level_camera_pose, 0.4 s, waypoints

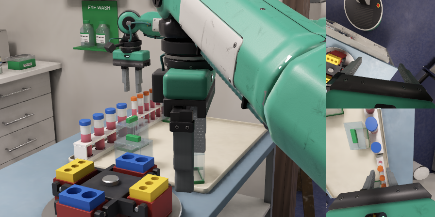R -103 340 1394, 1 100 0, -88 1 48, 34. L 32 221 520, 0 100 0, -20 0 -98, 110. Base. Camera 1354, -1 28 96, 100 2 0
R474585599501600500412501548034 L508555380500600500480500402110 B500500500

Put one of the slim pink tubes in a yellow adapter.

R475593599
